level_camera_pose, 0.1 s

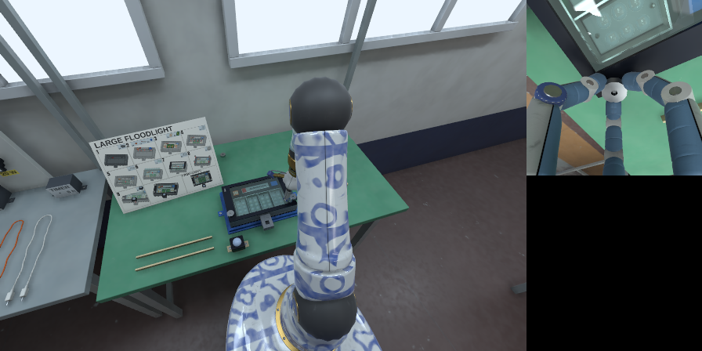R 116 718 493, 0 100 1, 64 -1 76, 21, tips 0 -17 147, 16 8 147, -17 9 147. Base. Camera 1605, 0 77 64, 100 0 0
R529680373500600501564499576021t500500500i500500500m500500500 B500500500

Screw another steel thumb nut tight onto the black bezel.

R529679373501600502593499536006t499510495i490497496m512492493
